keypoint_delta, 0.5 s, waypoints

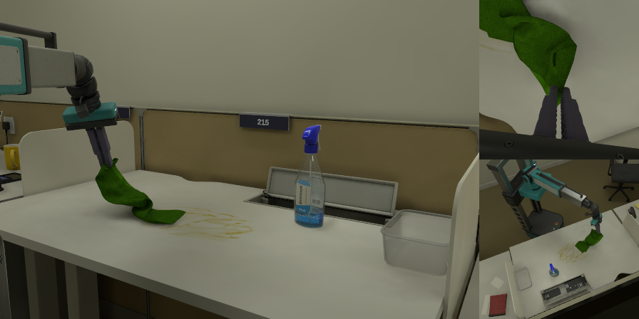R -367 234 1214, 11 92 37, -99 12 -1, 7. Camera 372, 0 18 98, 100 0 0

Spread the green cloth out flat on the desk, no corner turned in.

R408547530493500500507498500
